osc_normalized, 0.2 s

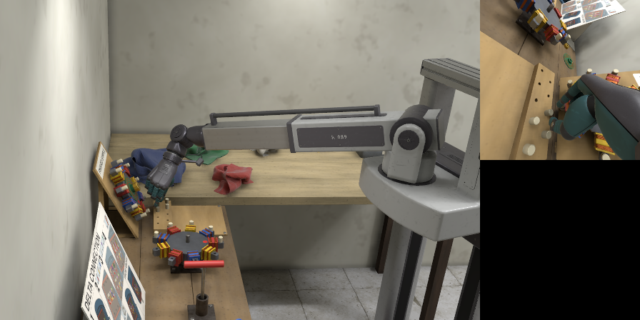R 625 -503 59, 20 -17 -97, 64 77 0, 8, tips 15 28 122, 15 67 123, 6 36 87, -9 31 78, -19 32 70. Base. Camera 1131 1182 986, -39 -83 -40, -91 40 7

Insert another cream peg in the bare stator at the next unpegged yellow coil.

[-0.006, 0.004, -0.019, 0.000, 0.000, 0.000, 0.82, 0.000, 0.000, 0.000, 0.000, 0.000, 0.000, 0.000, 0.000, 0.000, 0.000, 0.000, 0.000, 0.000, 0.000, 0.000, 0.000, 0.000, 0.000]
